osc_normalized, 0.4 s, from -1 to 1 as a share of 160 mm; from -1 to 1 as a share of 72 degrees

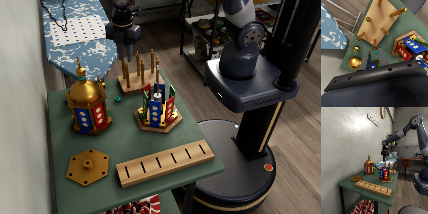R 505 -63 157, 1 0 -100, -77 64 0, 24. Base. Camera 671 752 683, -25 -68 -68, -94 34 0

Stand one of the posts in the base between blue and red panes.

[-0.001, 0.001, -0.011, 0.000, 0.000, 0.000, 0.57, 0.000, 0.000, 0.000]
